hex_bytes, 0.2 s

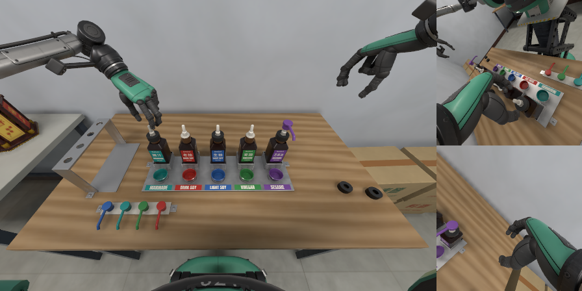R 372 184 391, 0 100 0, -21 0 98, 52, tips 15 13 124, 24 80 126, 6 80 126, -10 40 66, -21 39 59. L -225 281 366, 0 100 0, -88 0 47, 52, tips 15 -13 124, 23 -80 125, 6 -80 125, -10 -40 66, -21 -39 59. Base. Head 0 41. Camera 519, 0 73 68, 100 0 0

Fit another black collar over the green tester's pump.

8008008008008008007568008008008008008008008008008008008008008008007FD7FB76A800800800746800800800800800800800800800800800800801800812800800800800800
